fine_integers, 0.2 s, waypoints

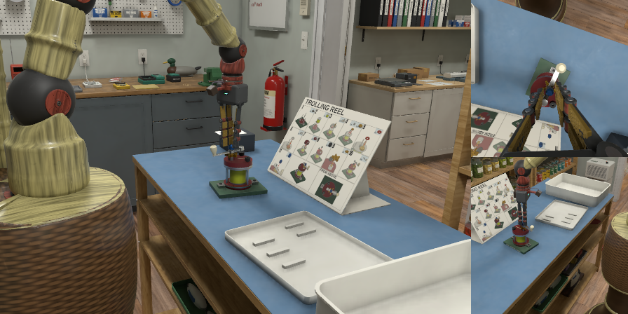R 613 191 170, 0 0 -100, -21 98 0, 25. Camera -143 -969 553, 53 79 -30, 84 -55 2
61309,19075,17005,-3252,31245,-14,2541

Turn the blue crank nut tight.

61362,19097,17026,-10459,29633,-24,2544
